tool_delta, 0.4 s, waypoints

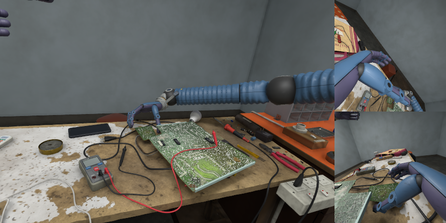R -57 358 691, -4 54 -84, -97 -22 -9, 100, tips 15 -16 141, 23 99 142, 6 99 142, -10 100 137. L -244 -21 343, 44 8 89, 88 -25 -41, 116, tips 15 27 139, 23 -111 142, 6 -111 142, -11 -111 137. Camera 1152, 4 37 93, 100 -10 0

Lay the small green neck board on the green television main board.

R501490522500500500499t500500500i500500500m500500500r500500500 L500500500
